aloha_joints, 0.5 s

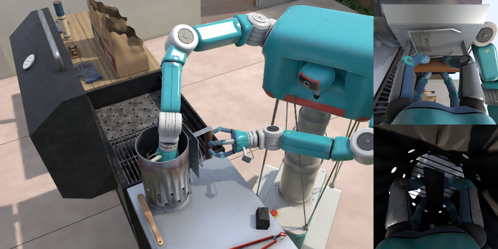R joints 94 55 -113 72 -75 52 -3, 606 -352 94, 21 -4 -98, -81 -57 -15, 50, tips 0 -33 122, 27 0 122, 0 31 123, -30 0 122. L joints 66 0 -83 76 -43 -35 -27, 454 -259 158, 55 -83 0, 59 39 71, 33, tips 0 24 122, 25 0 123, 0 -22 122, -22 0 122. Torso joints 381. Camera 1213 116 1016, -63 -39 -67, -49 87 -5
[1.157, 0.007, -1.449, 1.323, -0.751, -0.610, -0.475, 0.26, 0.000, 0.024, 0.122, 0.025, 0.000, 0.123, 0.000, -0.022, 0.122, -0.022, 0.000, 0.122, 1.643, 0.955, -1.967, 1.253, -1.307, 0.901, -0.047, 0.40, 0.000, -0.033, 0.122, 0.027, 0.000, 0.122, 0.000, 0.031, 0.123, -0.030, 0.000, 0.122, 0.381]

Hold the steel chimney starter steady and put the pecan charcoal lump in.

[1.156, 0.008, -1.449, 1.327, -0.748, -0.615, -0.478, 0.14, 0.000, 0.011, 0.116, 0.000, -0.006, 0.111, 0.000, 0.001, 0.110, 0.000, -0.006, 0.111, 1.639, 0.951, -1.966, 1.247, -1.305, 0.901, -0.049, 0.52, 0.000, -0.042, 0.122, 0.040, 0.000, 0.122, 0.000, 0.042, 0.123, -0.040, 0.000, 0.122, 0.381]
